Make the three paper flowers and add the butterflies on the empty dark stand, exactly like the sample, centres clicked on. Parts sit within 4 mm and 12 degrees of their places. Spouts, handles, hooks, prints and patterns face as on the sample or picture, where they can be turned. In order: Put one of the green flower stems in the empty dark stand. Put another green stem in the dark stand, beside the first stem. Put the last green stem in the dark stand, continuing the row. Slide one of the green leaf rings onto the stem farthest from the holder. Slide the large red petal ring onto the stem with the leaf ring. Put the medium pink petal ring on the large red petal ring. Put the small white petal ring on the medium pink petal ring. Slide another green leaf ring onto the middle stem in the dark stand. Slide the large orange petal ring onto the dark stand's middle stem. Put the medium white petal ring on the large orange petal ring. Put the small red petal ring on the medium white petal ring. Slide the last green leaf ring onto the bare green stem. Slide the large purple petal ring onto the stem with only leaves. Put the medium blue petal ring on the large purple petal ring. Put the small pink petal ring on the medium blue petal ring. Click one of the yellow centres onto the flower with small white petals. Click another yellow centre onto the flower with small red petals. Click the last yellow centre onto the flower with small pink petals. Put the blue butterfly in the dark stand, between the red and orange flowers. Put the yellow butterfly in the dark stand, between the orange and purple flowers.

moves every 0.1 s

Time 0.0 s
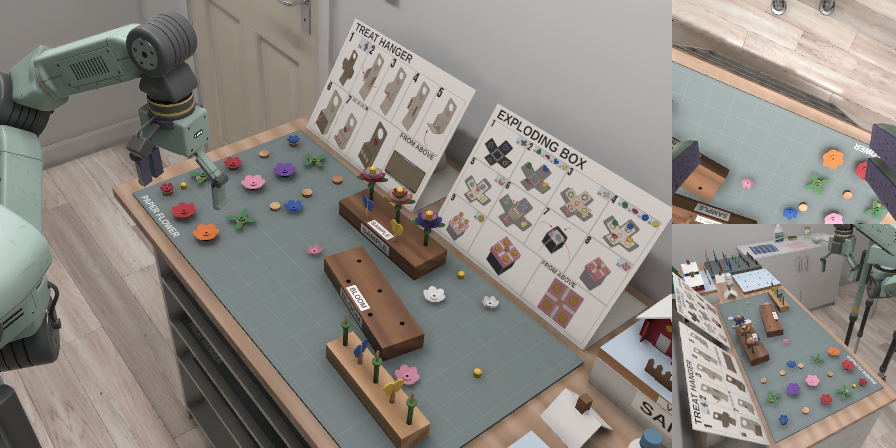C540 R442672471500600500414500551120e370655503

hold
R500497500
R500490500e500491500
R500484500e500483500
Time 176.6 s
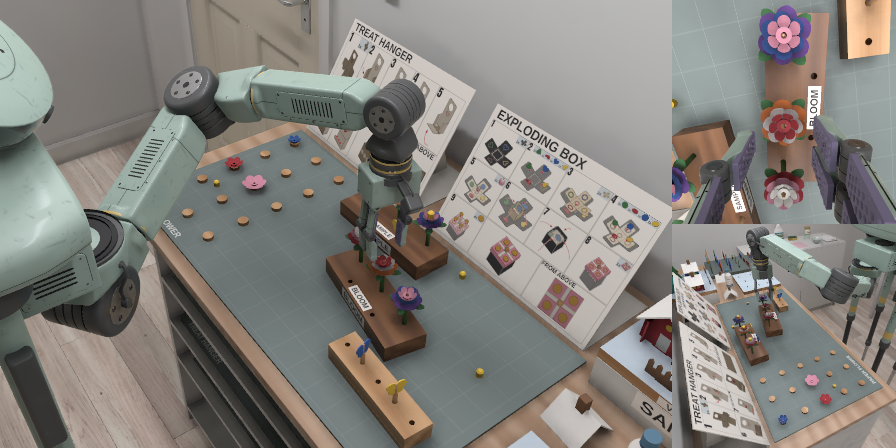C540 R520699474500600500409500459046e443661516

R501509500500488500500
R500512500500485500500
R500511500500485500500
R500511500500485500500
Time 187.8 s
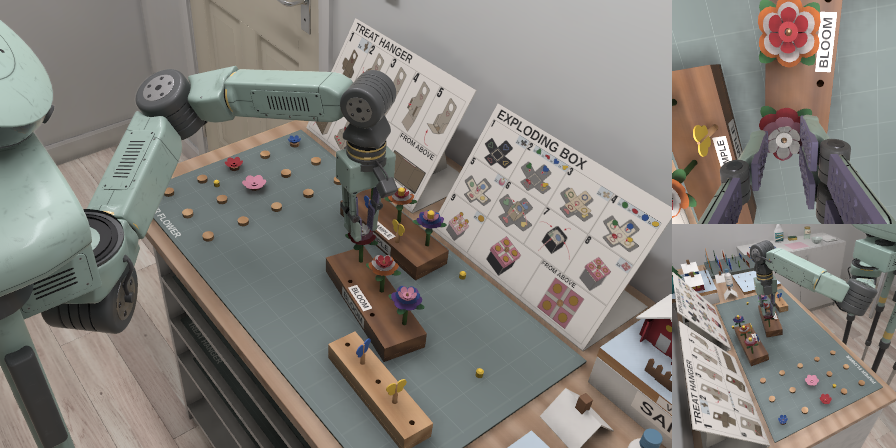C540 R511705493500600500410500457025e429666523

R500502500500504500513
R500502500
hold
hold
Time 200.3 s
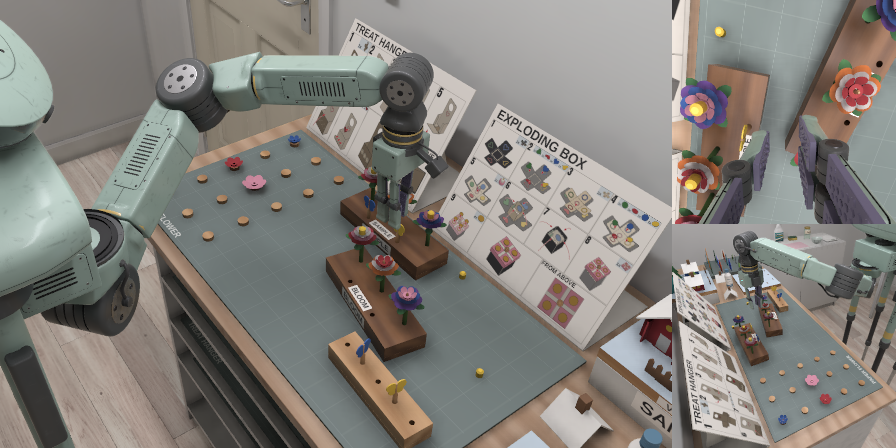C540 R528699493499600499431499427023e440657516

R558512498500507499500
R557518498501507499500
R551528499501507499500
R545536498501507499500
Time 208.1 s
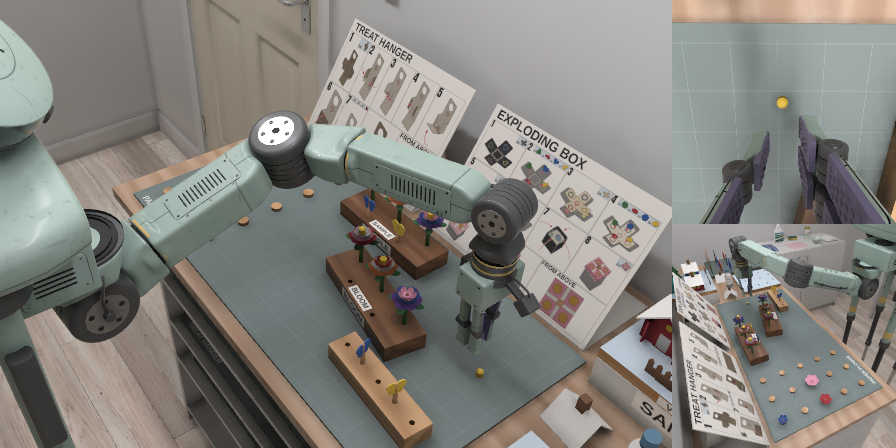C540 R555718438499600500419499441023e479664488

R511531488
R505522495
R501511499
hold
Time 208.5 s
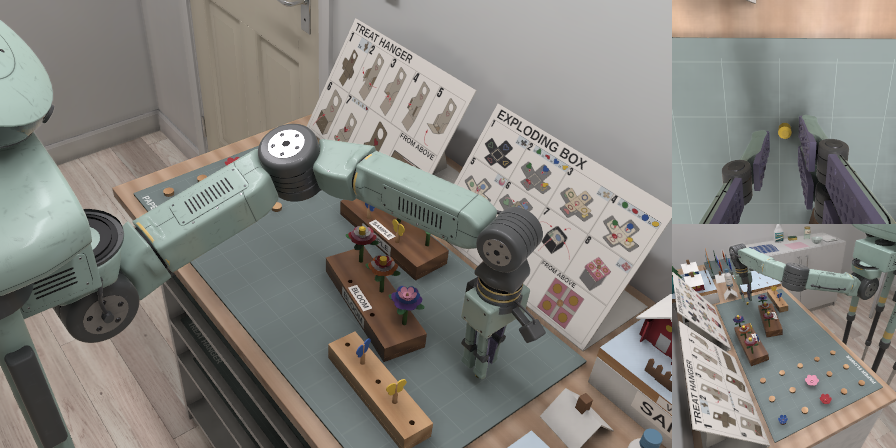C540 R558725436500600500419500441023e483669486

hold
hold
R500504500
R500509500
R500513500
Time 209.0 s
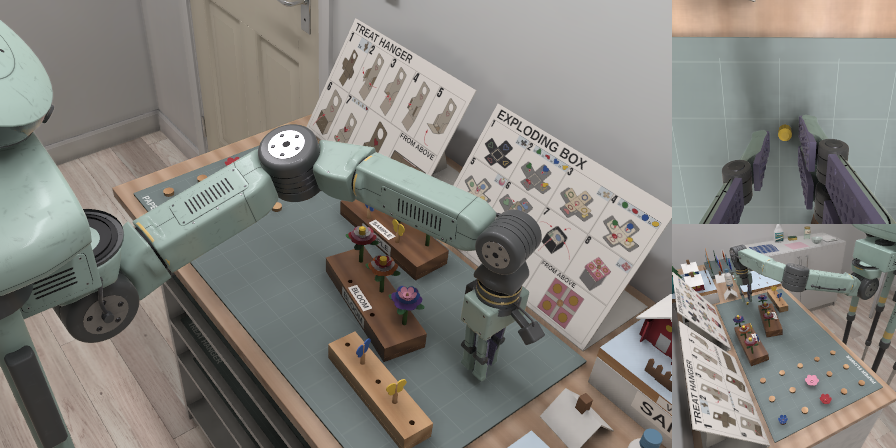C540 R558727436500600500419500441023e483670486

R500512500500500500477
R500508500
hold
hold
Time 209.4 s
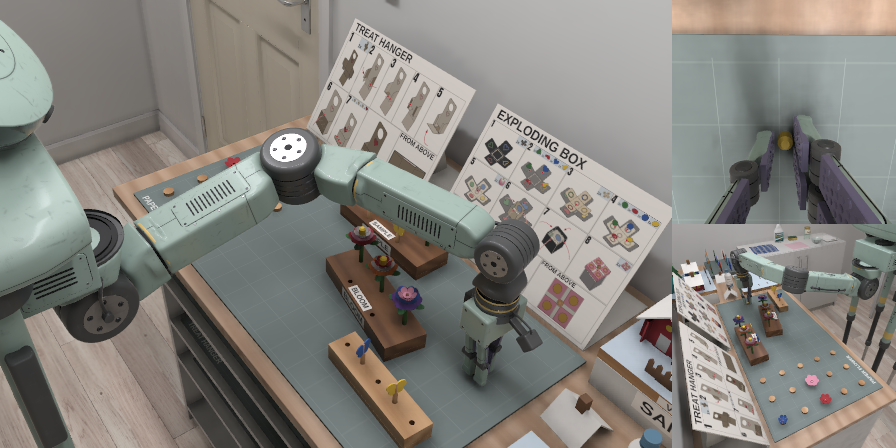C540 R558731436500600500419500441011e483671487

hold
hold
R500499500
R499490501
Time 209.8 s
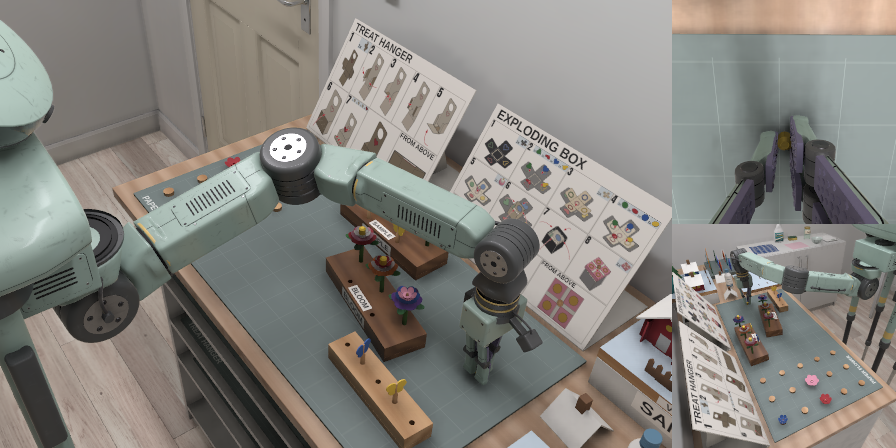C540 R558730436500600500419500441009e483671487

R498478502
R491465506
R483456511
R474456518
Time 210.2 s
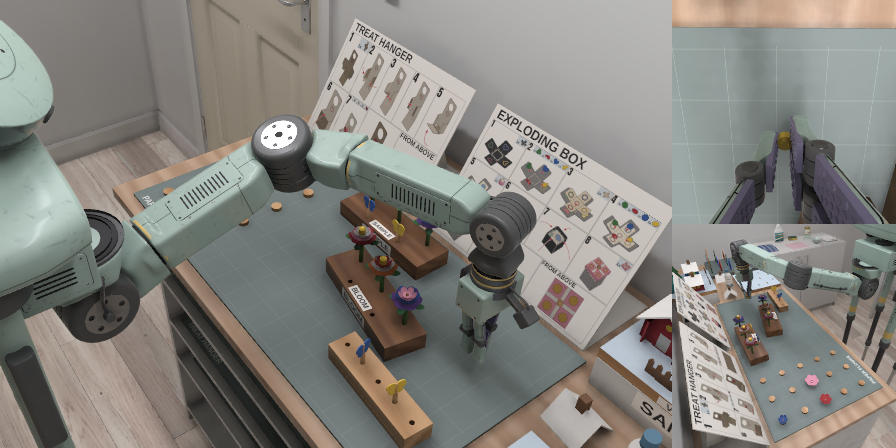C540 R554718438500600500419500441009e479665489

R467461523
R463469525
R461473527
R463480526e470498528
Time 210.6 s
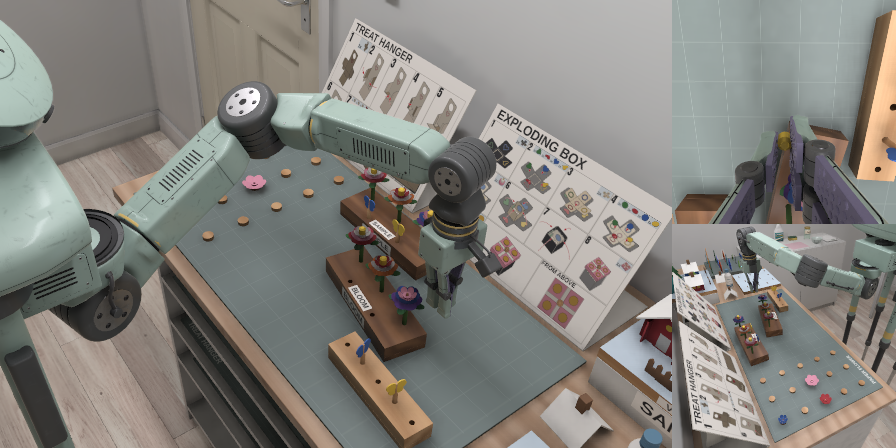C540 R539703448501600500419501441009e466657499

R466487523e475507526
R476498517
R486506509
R494507503
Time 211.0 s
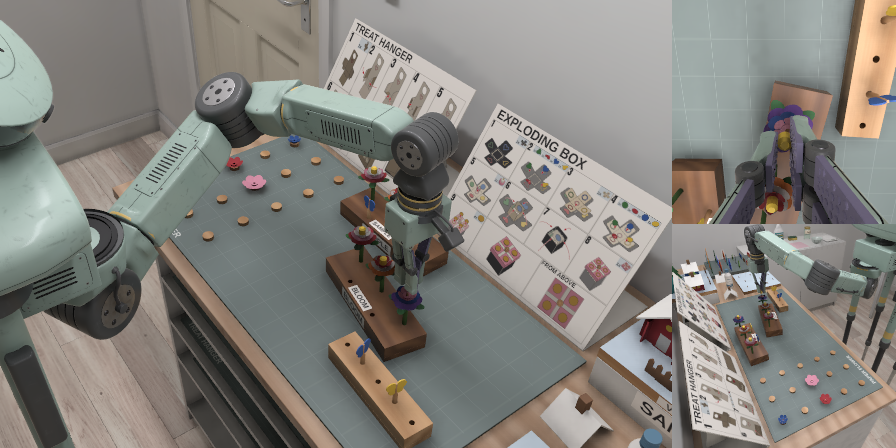C540 R529701456500600500419500441009e457659508

R499504501
hold
hold
R500503499
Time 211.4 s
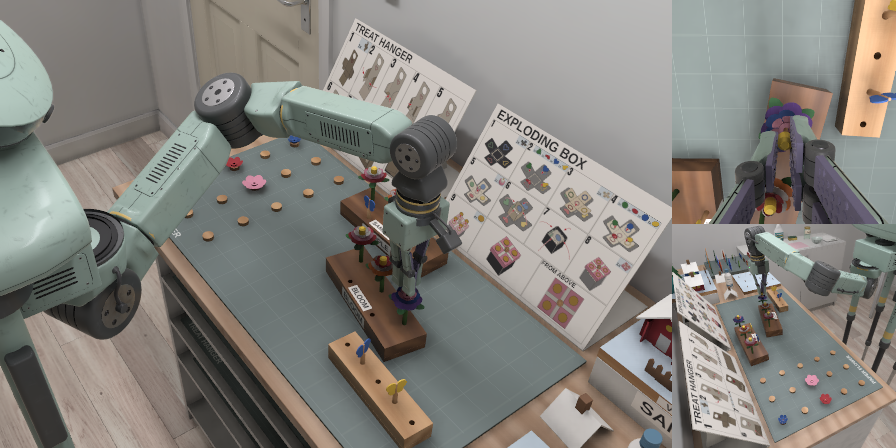C540 R528702456500600500419500441009e457659508

R500507499
R500509499
R500510500
R500511501
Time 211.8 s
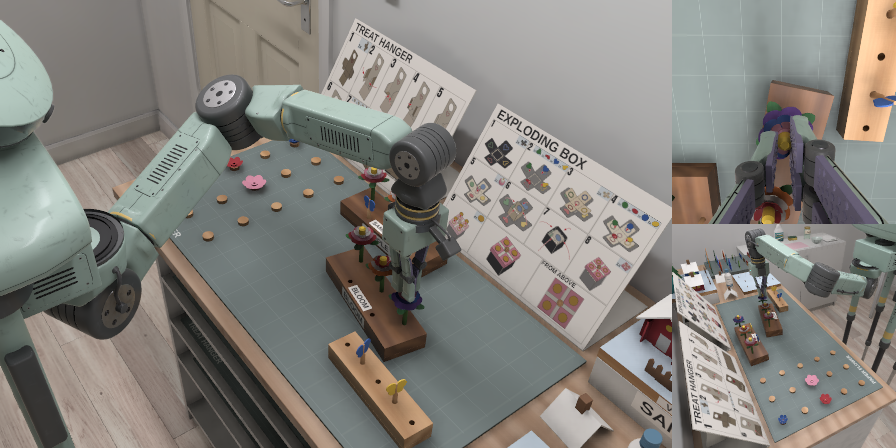C540 R528705455500600500419500441009e457660508

R500511501
R501515501
R502518501
hold
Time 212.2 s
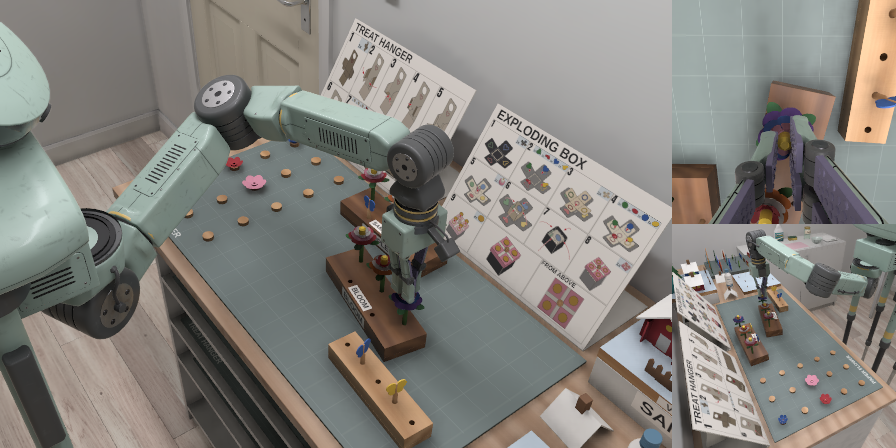C540 R528705455501600500419501441009e457661509

R501518501
hold
hold
hold
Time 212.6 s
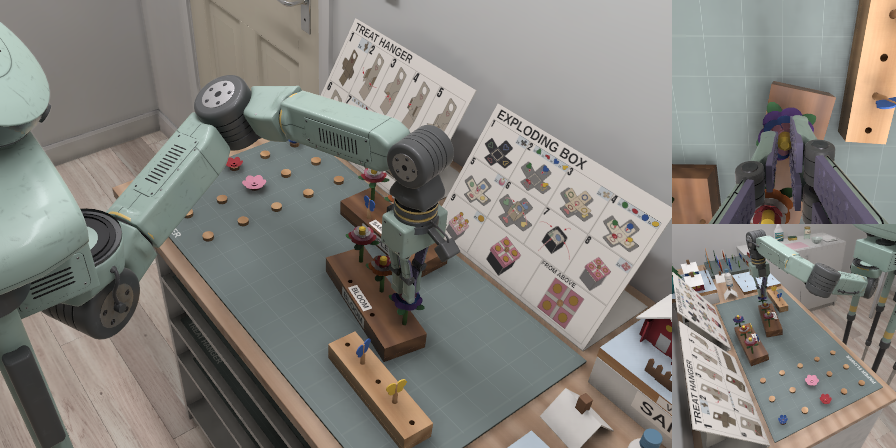C540 R528705455501600500419501441009e457661509

R501520502
R501521502
hold
hold
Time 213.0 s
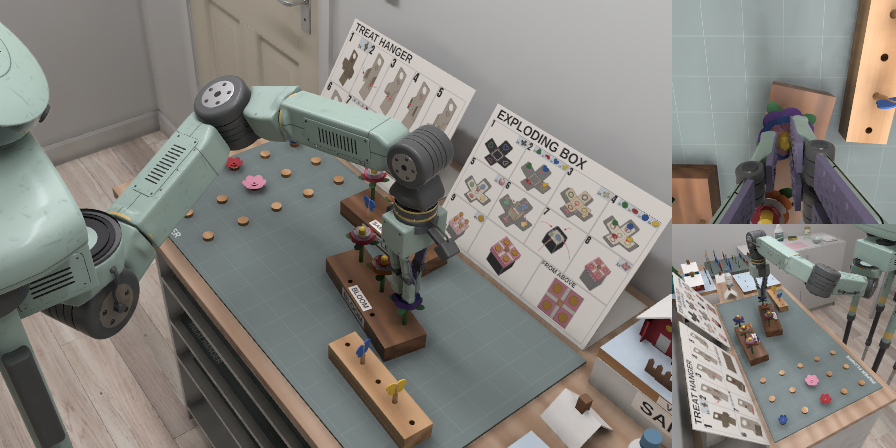C540 R528705455501600500419501441009e457661509

R501522501
hold
hold
hold
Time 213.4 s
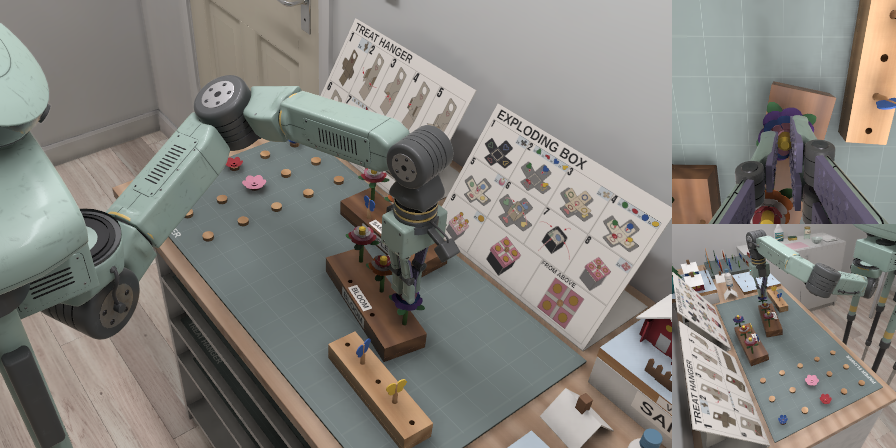C540 R528705455501600500419501441009e457661509

R500523503
hold
R501524503
R501525502
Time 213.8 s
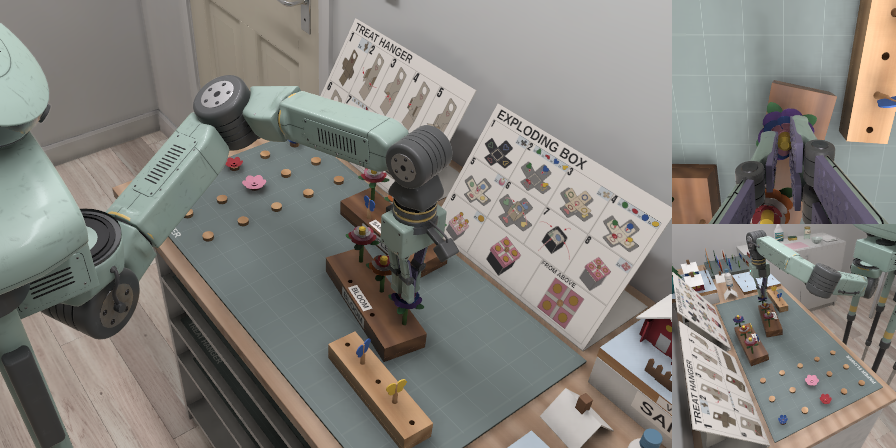C540 R528706456501600500419501441009e457661509

hold
hold
R501512501
R500501500500501502517
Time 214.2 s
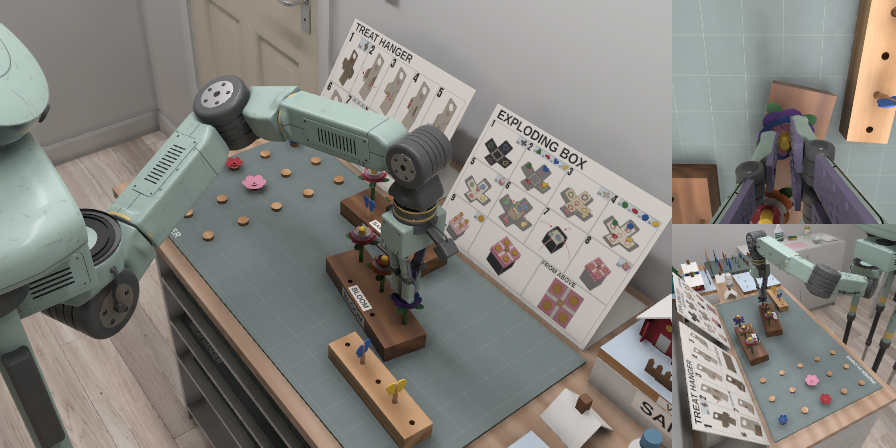C540 R528706456501600500419501441009e457661509

R500499499
hold
hold
hold
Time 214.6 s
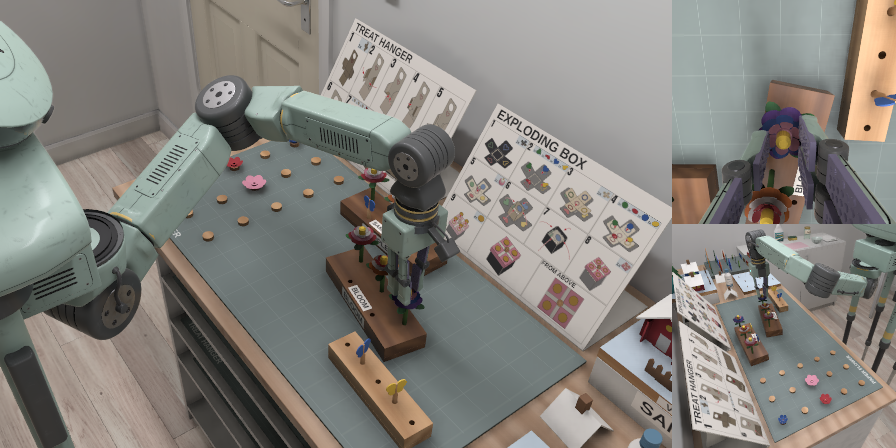C540 R528705456500600500419500442026e457661509

hold
R500499500
R500493500500502500500
R500487500500505500500
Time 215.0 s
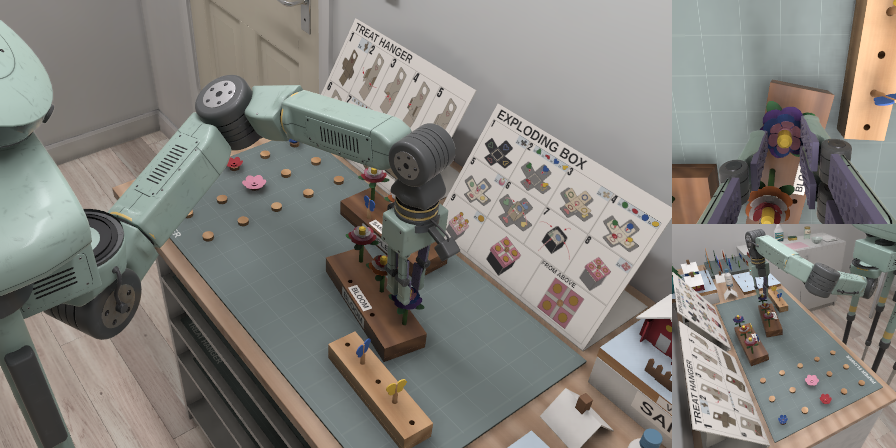C540 R528704456500600500418500443026e457660508

R498486497500510500500
R495488494500515500500
R492492491500519500500
R490496490500519500493
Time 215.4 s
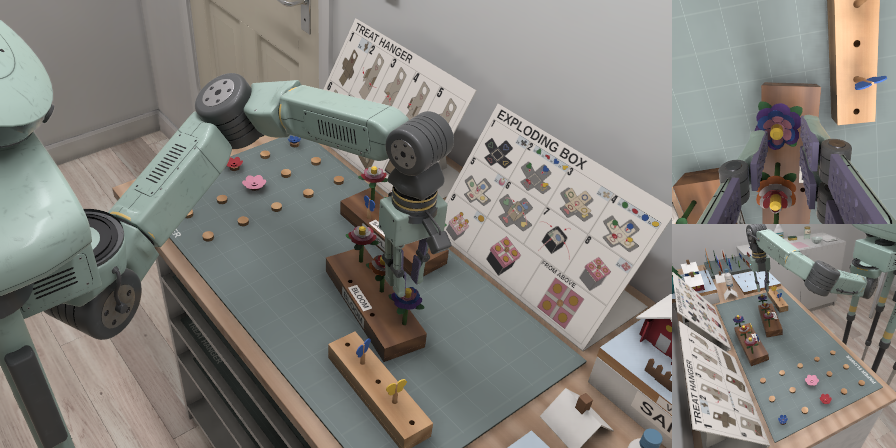C540 R526699454500600500408500460026e457659508

R490500488500519500500
R490503488500518500500
R490505488500518500500
R489505489500519500500
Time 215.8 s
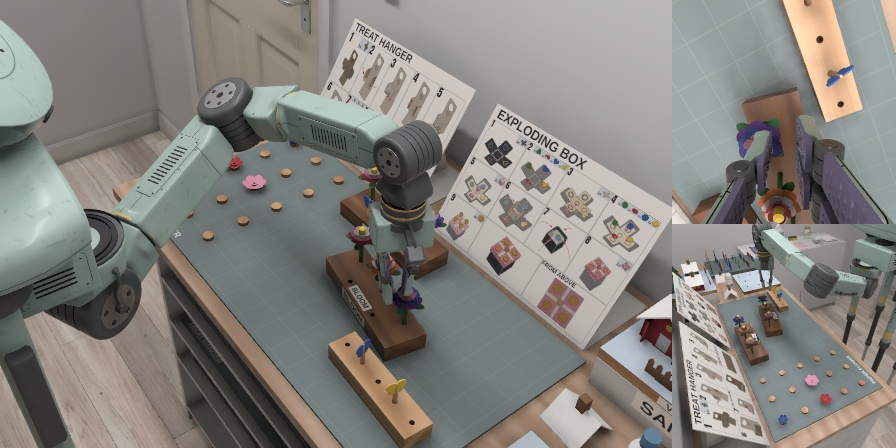C540 R522700449500600500401500486019e458661508

R490505489500519501500
R490506489500518501500
R490507488499518500500
R490507489499519500500
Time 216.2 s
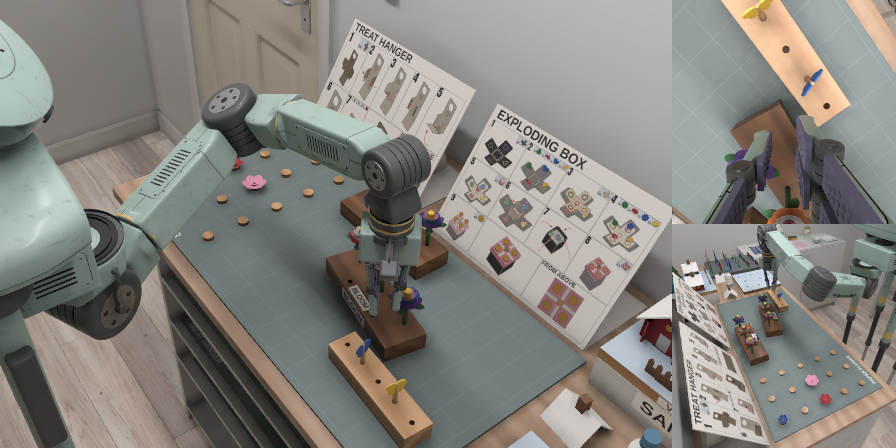C540 R518702444500600500401500513019e459664509

R491507489500519500500
R491507489500519500500
R490507489500518500500
R490507489500518500500e501500499
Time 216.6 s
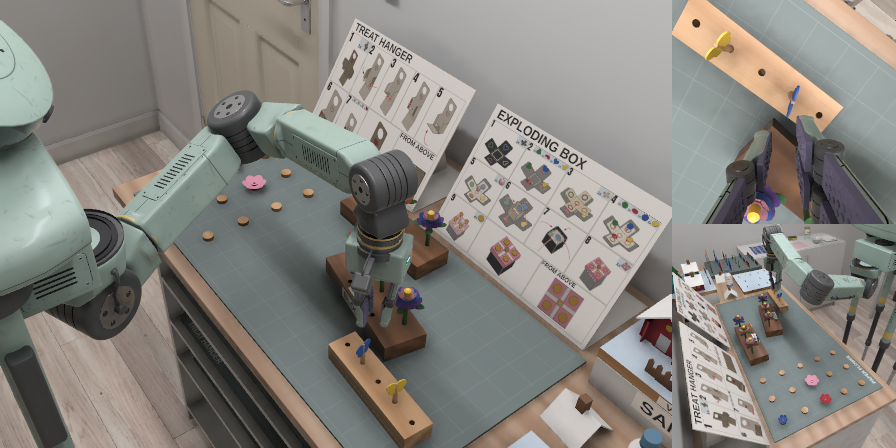C540 R514705439500600500408500539019e461668509

R491507489500518500500e498492498
R491508490500519500500e500496498
R492509492500517501500
R493509493500515501500
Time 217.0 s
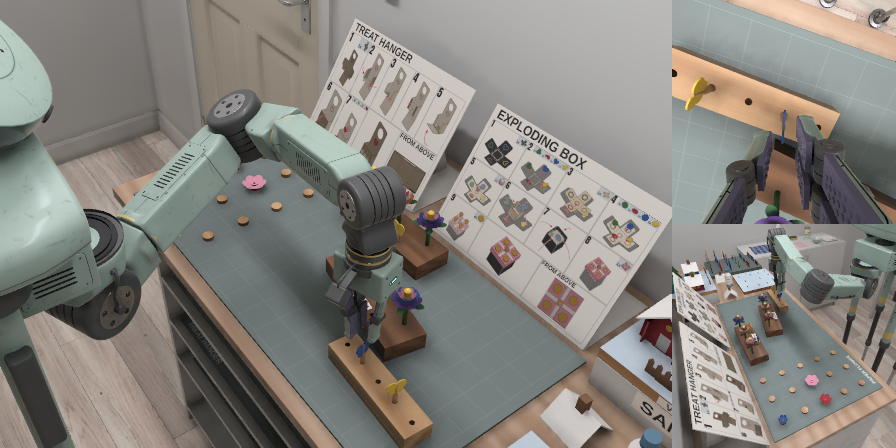C540 R510708435500600500421500562019e461667508

R497505496500509500500
R499502498
hold
hold
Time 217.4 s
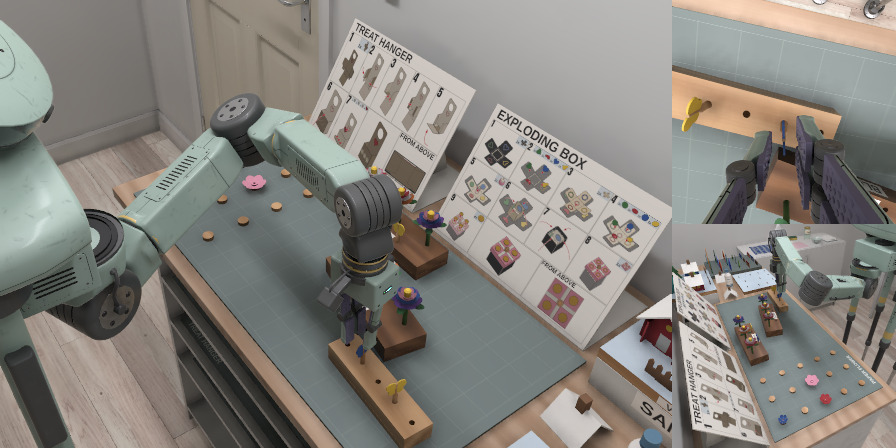C540 R509709434500600500427500568019e462669508

R500505500500498500500
R500510500500497500500
R500520500
R500526500
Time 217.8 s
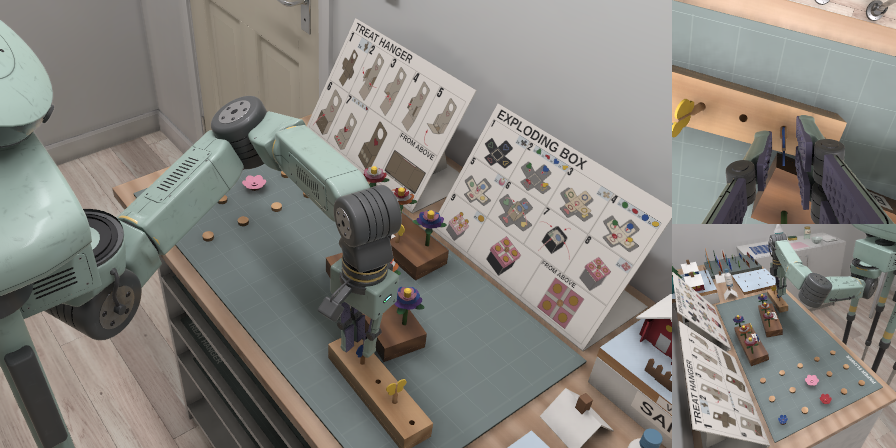C540 R509715434500600500425500566019e462670509

R500526500
R500520500500500500489
R501511500
R500505500
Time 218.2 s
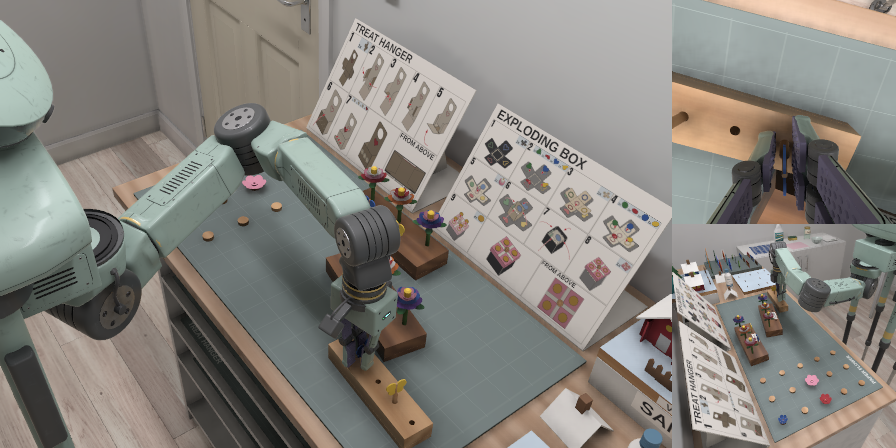C540 R510722434500600500425500566009e463674510

hold
hold
hold
R500499500
R500490500
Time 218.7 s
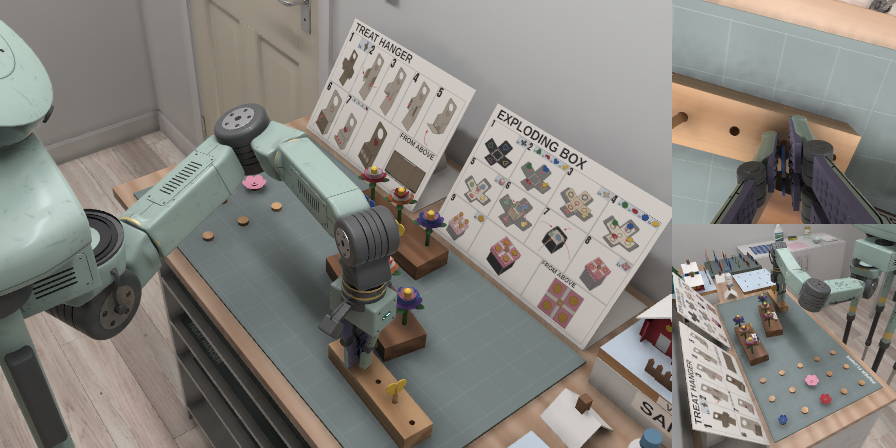C540 R509722434500600500425500566007e463674510

R500479501500499500500
R500472502500494500500
R500471505500488500500
R499478514500484500500
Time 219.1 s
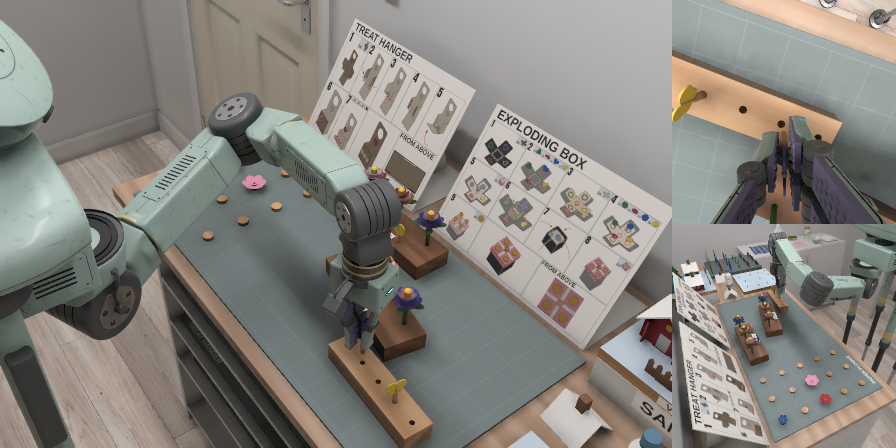C540 R509710435500600500418500557007e461669509

R498487523499483500500
R497495529499482500500
R494500531500481501500
R490503530501481501500
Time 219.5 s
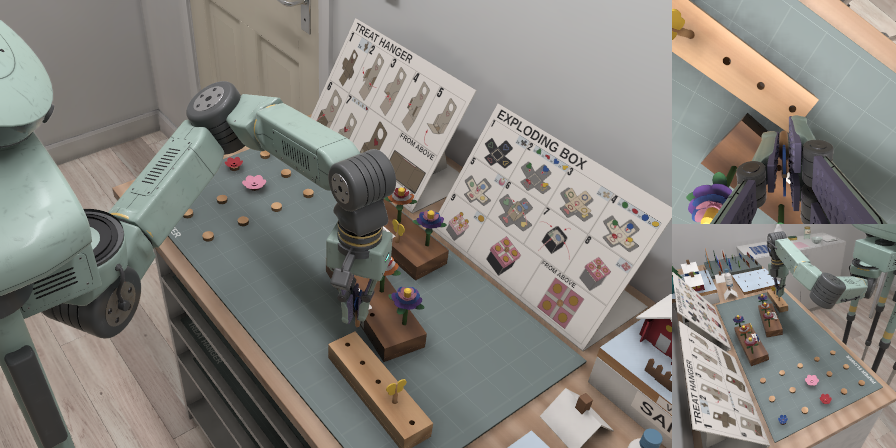C540 R507709447500600500406500533007e452667515

R487504528500481500500
R485503527500481500500
R484503527500481500500
R487503528500482500500
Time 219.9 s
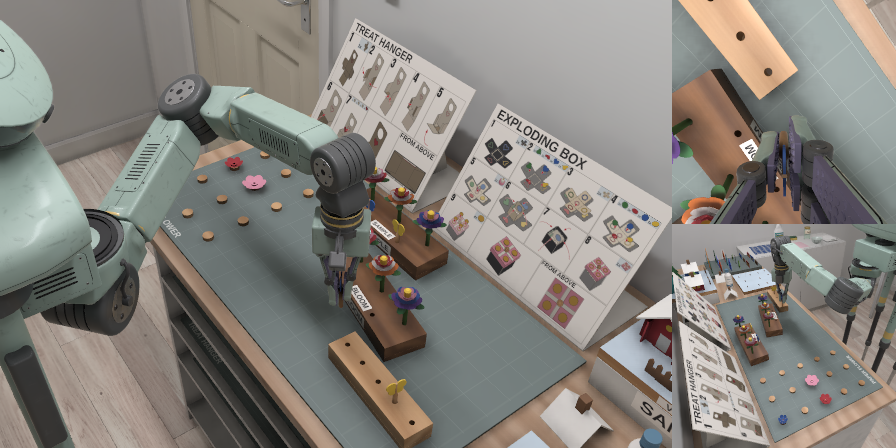C540 R501710459500600499400500506007e439667521

R492503529500481500500
R499503529501481501500
R506503529501481501500
R513503527500482500500
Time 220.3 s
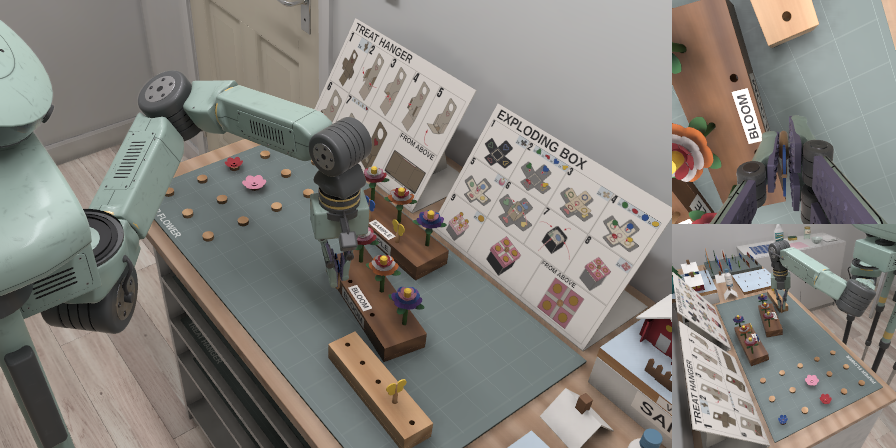C540 R501711471500600500402500479007e430667523

R517504526500482500500
R515506520500485500500
R511507513501488500500
R505505506501493500500
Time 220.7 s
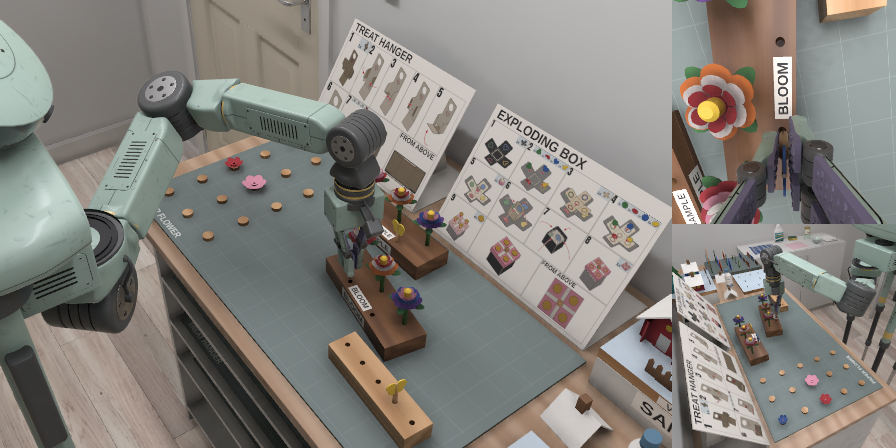C540 R507714478500600500409499459007e430667523

hold
hold
R500500500
hold
R500503500500501499500
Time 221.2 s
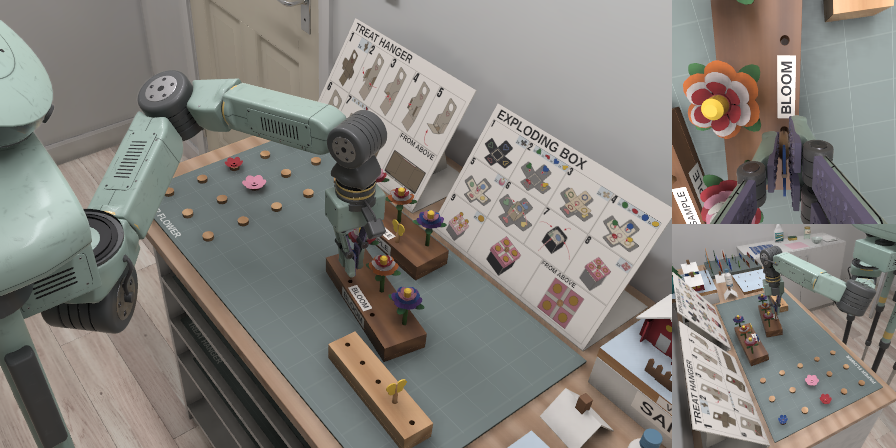C540 R507714479500600500409500459007e430667523

R499507500500502499500
R499511500
R500514500
R500516500
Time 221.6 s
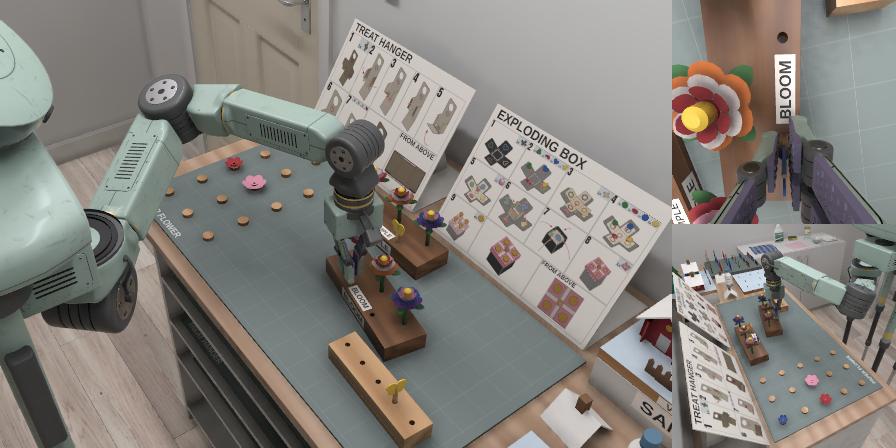C540 R507719479501600500408500460007e429669524

R500515500
R500510500
hold
hold
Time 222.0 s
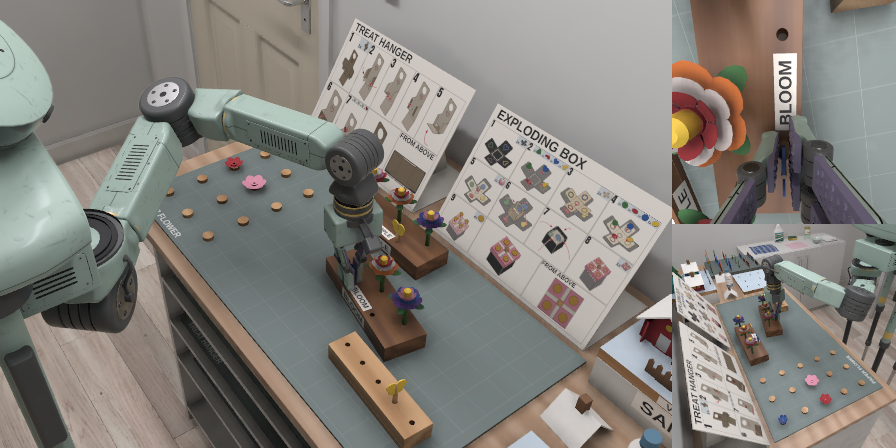C540 R507722479501600500408501460007e429671525

R500500500500500500507
hold
hold
hold
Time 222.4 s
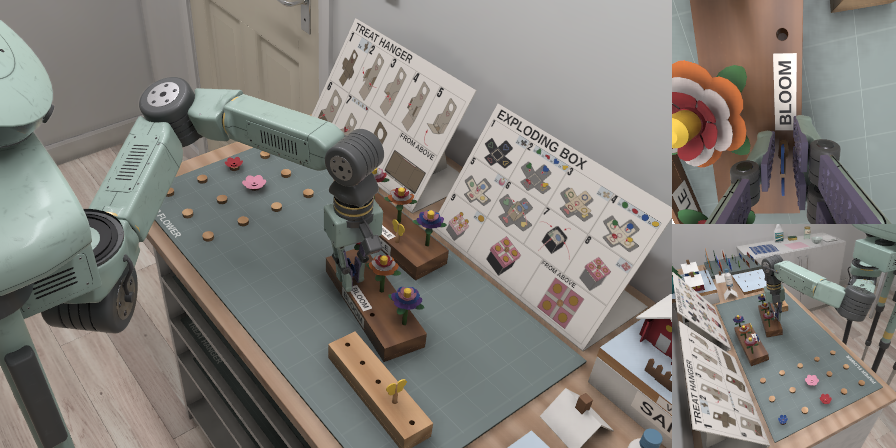C540 R507722479501600500408501460014e429671525

R500499500
R500491499500498500500
R500481499500494500500
R501473498500489500500
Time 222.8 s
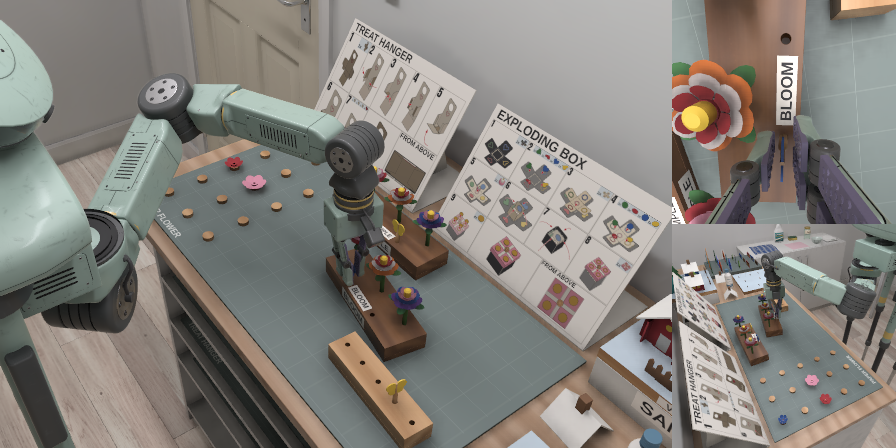C540 R507717478501600500411501455014e429669524

R501470497500484500500
R502469493500482500500
R502470489500481500500
R503472484500481500500
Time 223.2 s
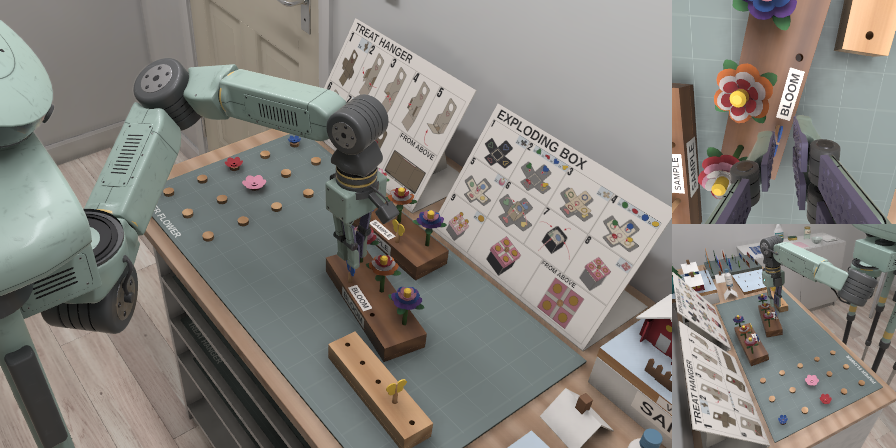C540 R508704475501600500426501433014e430660520

R504477480500482501500e513486490
R505481475499482501500e519494491
R506487472499482500505e519494490
R507493470500481500500e523498490
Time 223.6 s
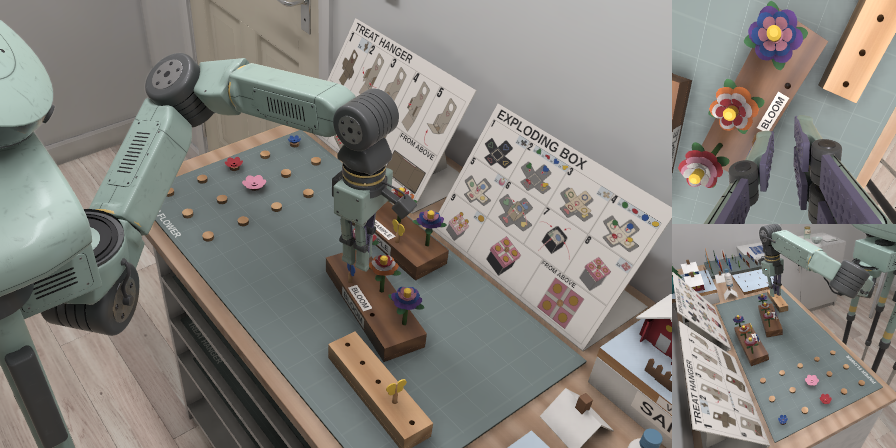C540 R510697464500600500446500416019e436655516

R507497469500481500500e524499490
R507502468500482500500e523500490
R507504468500482500500e525503489
R506506469500482500500e523502489
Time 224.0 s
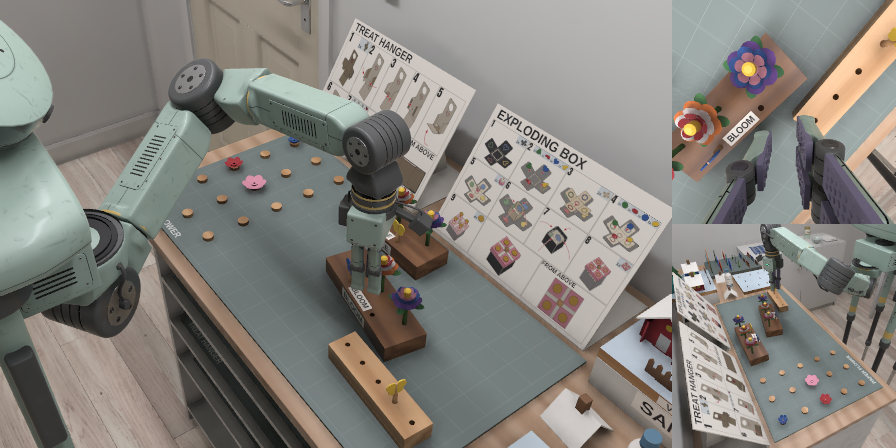C540 R513698451500600500470500405019e447655512

R506507469500481500500e524504489
R506508469500481500500e524506488
R507509469500481500500e523505487
R507509470500482499500e524507486
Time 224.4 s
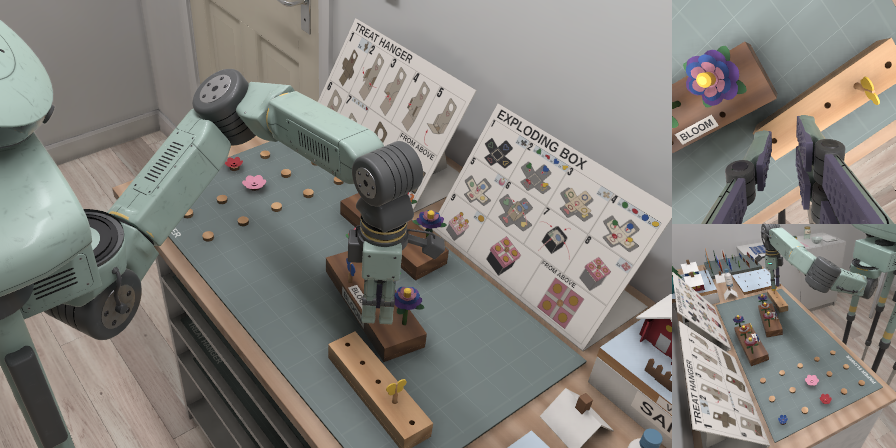C540 R516701438500600501497501400019e457657506

R506509469500481499500e524506485
R506510469499481500500
R507510470499482500500e520503483
R506510470500482500500e523509483
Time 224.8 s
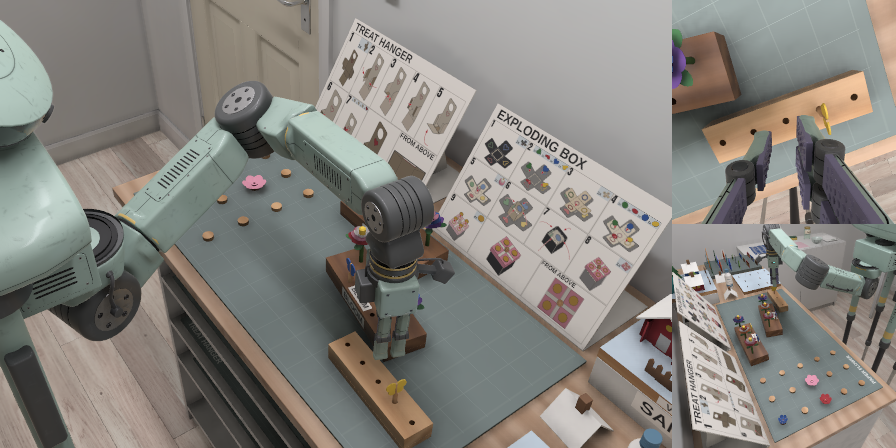C540 R518705425500600500523500403019e466658499

R506511472500482500500e521508483
R505510477500485500500e514500485
R504508483500489499500
R502504491499494499500
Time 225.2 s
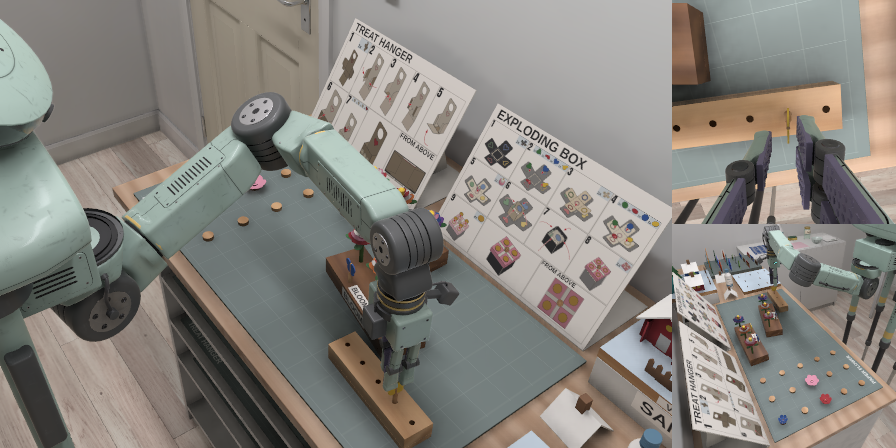C540 R520709416500600501542501409019e473659493

hold
hold
hold
R500505500
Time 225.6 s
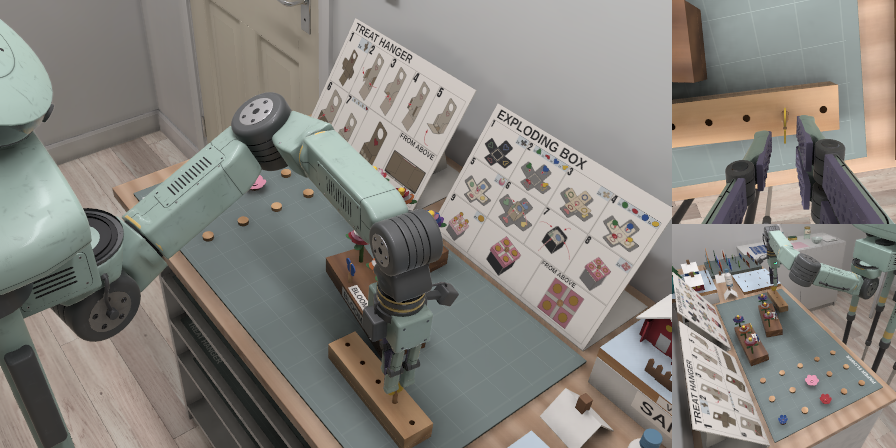C540 R520709416500600500543500410019e473659493

R500511500
R499520500
R499526500500499500500
R500525500
